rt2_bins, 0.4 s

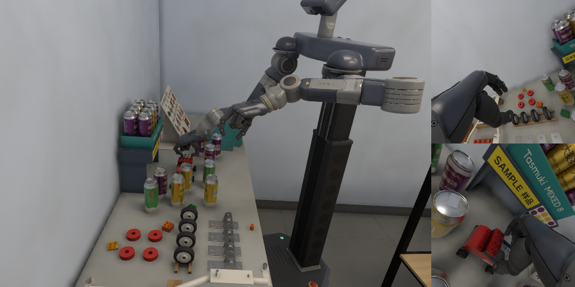R 567 -90 931, -2 -18 -98, 96 -28 4, 22, tips 17 21 106, 17 73 107, 7 45 63, -10 43 56, -22 42 51. L 493 270 1192, 37 0 -93, -93 0 -37, 41, tips 15 -19 124, 24 -75 126, 7 -75 126, -10 -40 66, -21 -39 60. Base. Camera 803 1123 1568, -27 -87 -42, -96 26 6

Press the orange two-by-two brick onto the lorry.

0 128 128 130 128 128 128 192 128 126 129 128 129 129 128 127 135 128 126 133 128 126 132 128 128 128 128 128 128 144 128 128 128 128 128 128 128 128 128 128 128 128 128 128 128 128 128 128
